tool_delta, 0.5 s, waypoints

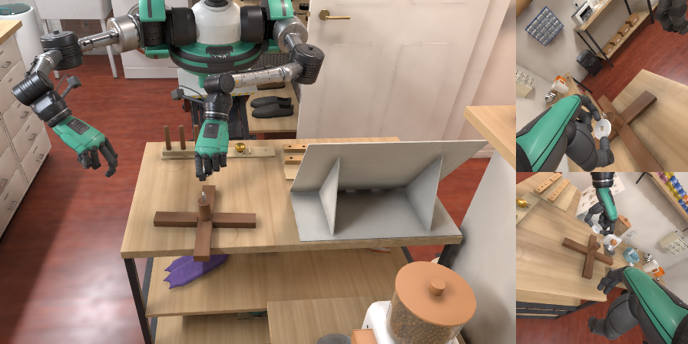R -368 602 796, 0 100 0, 95 0 -32, 49, tips 15 14 124, 24 78 125, 7 79 126, -10 40 66, -21 39 60. L -109 631 817, 2 100 1, 15 -1 99, 18, tips 17 -25 106, 17 -70 107, 6 -45 64, -10 -42 57, -22 -42 52. Base. Camera 757, 2 61 80, 100 -3 0

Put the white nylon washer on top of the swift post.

R500500500500500500501t500500500i500500500r500500499l500500500 L497455516501501504485t500497499i501504499m500500500r500500500l501500500 B500500500
